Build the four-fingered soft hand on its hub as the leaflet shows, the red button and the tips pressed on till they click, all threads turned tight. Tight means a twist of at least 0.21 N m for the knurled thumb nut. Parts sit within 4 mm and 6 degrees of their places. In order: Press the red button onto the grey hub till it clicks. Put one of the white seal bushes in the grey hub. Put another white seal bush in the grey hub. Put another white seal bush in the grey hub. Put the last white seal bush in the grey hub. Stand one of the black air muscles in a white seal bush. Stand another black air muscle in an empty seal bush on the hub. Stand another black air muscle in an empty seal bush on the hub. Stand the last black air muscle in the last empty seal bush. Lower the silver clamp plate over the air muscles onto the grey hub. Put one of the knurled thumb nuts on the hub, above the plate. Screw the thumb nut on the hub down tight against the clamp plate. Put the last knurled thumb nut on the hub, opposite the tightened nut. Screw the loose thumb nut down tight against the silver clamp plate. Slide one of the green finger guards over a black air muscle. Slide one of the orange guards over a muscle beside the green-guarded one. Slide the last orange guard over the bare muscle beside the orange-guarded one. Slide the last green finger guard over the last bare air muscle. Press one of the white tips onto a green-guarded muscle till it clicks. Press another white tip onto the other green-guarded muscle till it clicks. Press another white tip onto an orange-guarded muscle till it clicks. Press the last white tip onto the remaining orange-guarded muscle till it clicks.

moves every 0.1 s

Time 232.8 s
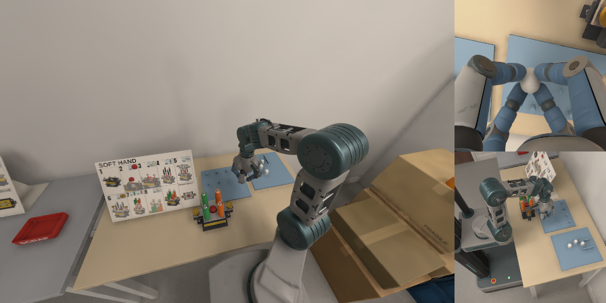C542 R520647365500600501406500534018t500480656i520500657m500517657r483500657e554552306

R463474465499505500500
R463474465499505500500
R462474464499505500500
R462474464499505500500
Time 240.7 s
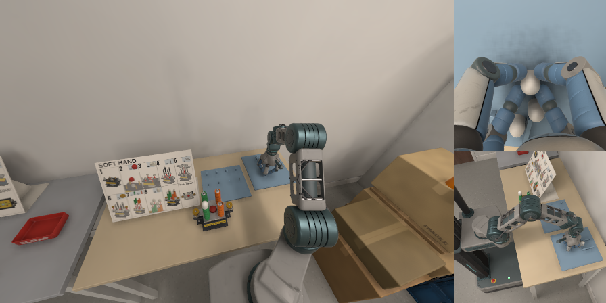C542 R561681405500600500408500540022t500480658i520500658m500522658r479500657e561573346

Rt500503499i497500499m500496499r501500500
R500499500t500509497i489500496m500488495r507500496
R499494499t500513495i483500493m500482492r514500493
R496488497t500512494i482500492m500482491r516500492e500495492
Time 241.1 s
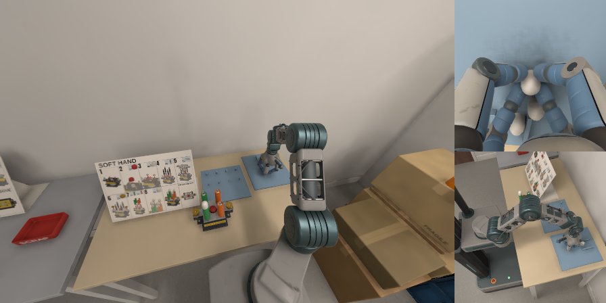C542 R560679405500600500408500540019t500482657i519500657m500521658r480500657e561573346

R487481490m500482491e497489485
R477476483500501500500t500512494i483500491m500481491
R469473477r515500492
R464472473500502500500t500513493i480500489m500479489r517500491
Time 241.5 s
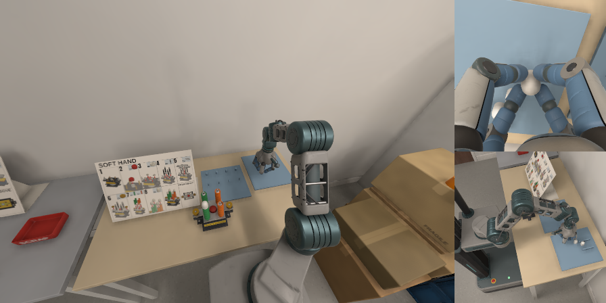C542 R552671398500600501409500540019t500483657i518500657m500520658r480500657e558566338

R463472471t500515493i478500488m500477488r519500490
R463473471499502500500t500515492i477500487m500476487r520500489
R462474471499502500500
R462474471499502500500
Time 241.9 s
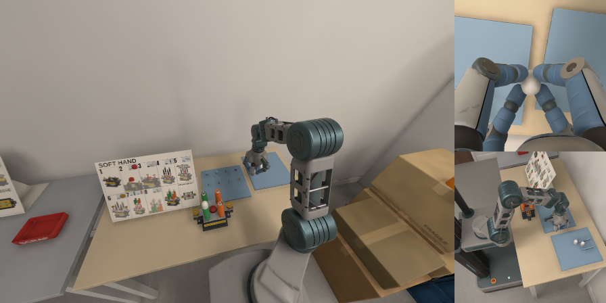C542 R536659386500600501410500543018t500483657i518500657m500520658r481500656e553558325

R462474470499502500500m499476487
R462475471499502500500
R462475471499502501500
R462474471499502501500
